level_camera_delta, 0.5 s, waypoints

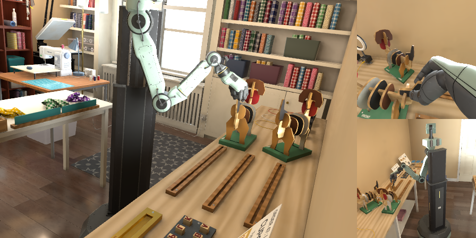R 361 329 1474, 27 86 43, 80 5 -60, 12, tips 19 34 149, 20 78 150, 8 52 85, -13 50 75. Base. Camera 632, 3 31 95, 99 -11 0

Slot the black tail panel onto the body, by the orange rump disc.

R493447478499500500514t500491500i499511500m499500504r500498505 B500500500
